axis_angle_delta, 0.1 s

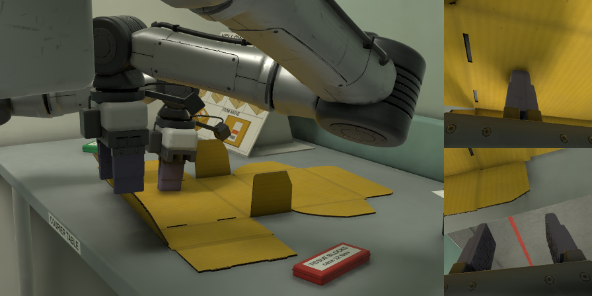R 273 62 104, 0 0 -100, -40 -92 0, 66. L 497 212 17, -10 5 -99, -41 -91 0, 0. Base. Camera -244 -599 336, 72 66 -23, 68 -73 0

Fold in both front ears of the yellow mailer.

right position: -0.9 0.3 -1.7; rotation: 0.13 0.98 -0.17 0.1; gripper: 2.6
left position: -0.4 0.3 -0.9; rotation: 0.58 0.82 0.05 1.1; gripper: 0.0
